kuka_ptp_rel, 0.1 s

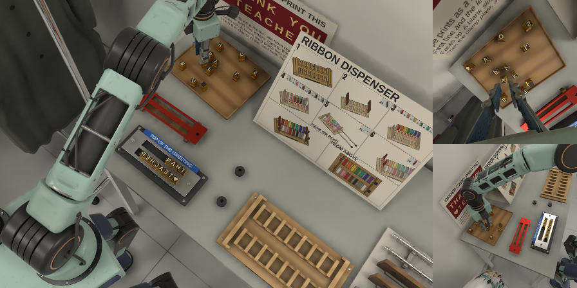R joints -19 56 17 64 -16 62 -132, 594 295 73, -1 0 -100, -21 -98 0, 22. Torso joints 363. Camera 172 -299 1129, 25 30 -92, 81 -59 3

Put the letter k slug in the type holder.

PTP_REL {A1 0.06, A2 0.13, A3 -0.02, A4 0.10, A5 -0.03, A6 -0.20, A7 -0.03}
